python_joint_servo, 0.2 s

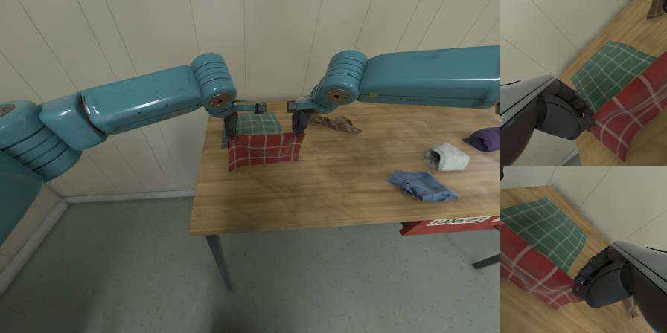R joints 126 32 -113 92 -108 57 -114, 660 -143 921, 5 0 -100, 100 7 5, 0, tips 17 44 122, 22 58 125, 5 58 125. L joints 105 19 -83 88 53 -84 72, 646 55 920, 4 0 -100, -100 -6 -4, 0, tips 18 -46 122, 22 -59 125, 5 -51 122. Torso joints 173. Base. Head 0 45. Camera 210 0 1227, 71 0 -71, 0 -100 0
right.servo_j([2.202, 0.550, -1.971, 1.606, -1.893, 0.994, -1.993])
right.gripper.move(0.000)
right.move_thumb(0.017, 0.044, 0.122)
right.move_index(0.022, 0.058, 0.125)
right.move_middle(0.005, 0.058, 0.125)
left.servo_j([1.840, 0.327, -1.452, 1.528, 0.921, -1.473, 1.258])
left.gripper.move(0.000)
left.move_thumb(0.018, -0.046, 0.122)
left.move_index(0.022, -0.059, 0.125)
left.move_middle(0.005, -0.051, 0.122)
torso.move(0.173)
base.move(0.000, 0.000, 0.000)
head.move(0.000, 0.784)

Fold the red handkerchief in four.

right.servo_j([2.195, 0.580, -1.987, 1.685, -1.969, 0.990, -1.915])
right.move_thumb(0.019, 0.072, 0.106)
right.move_index(0.019, 0.034, 0.114)
right.move_middle(0.005, 0.046, 0.119)
left.servo_j([1.817, 0.346, -1.466, 1.601, 0.879, -1.482, 1.315])
left.move_thumb(0.020, -0.075, 0.106)
left.move_index(0.019, -0.033, 0.113)
left.move_middle(0.005, -0.047, 0.120)
